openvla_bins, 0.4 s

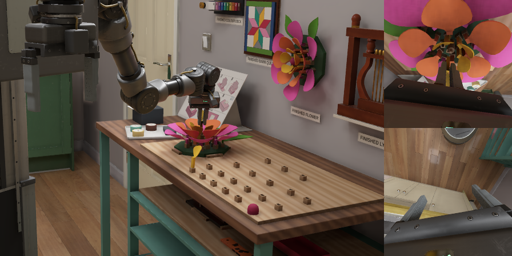R -210 -48 921, -2 97 23, 59 -17 79, 110. L 38 -25 2149, -8 82 56, -99 1 -15, 9. Base. Camera 1432, 2 -97 -23

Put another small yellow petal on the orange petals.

128 128 128 128 128 128 255 126 147 132 128 128 128 22 128 128 128
